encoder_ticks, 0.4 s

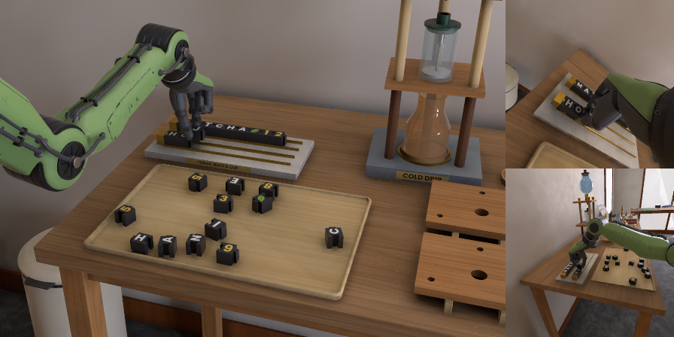R joints 36 -4 73 -72 -12, 672 -118 55, 2 -7 -100, 98 21 0, 10, tips 15 29 124, 15 63 125, 7 45 63, -10 43 56. Torso joints 682. Base. Camera -245 -778 596, 76 44 -49, 50 -87 0
2454,2005,2879,1234,1910,10,15,29,124,15,63,125,7,45,63,-10,43,56,682,0,0,2048

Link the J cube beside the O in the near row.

2448,2006,2866,1252,1909,0,17,45,120,17,48,121,7,45,63,-10,42,56,682,0,0,2048
